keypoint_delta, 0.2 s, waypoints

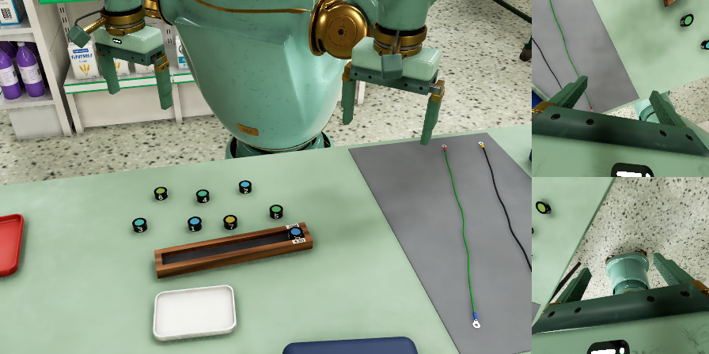R -233 424 806, 1 100 1, -87 0 50, 110. L 172 402 651, 0 100 0, -87 0 50, 110. Camera 522, -1 61 80, 100 2 0

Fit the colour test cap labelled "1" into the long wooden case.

R501505502499500499499499499 L502505503498499498498500498
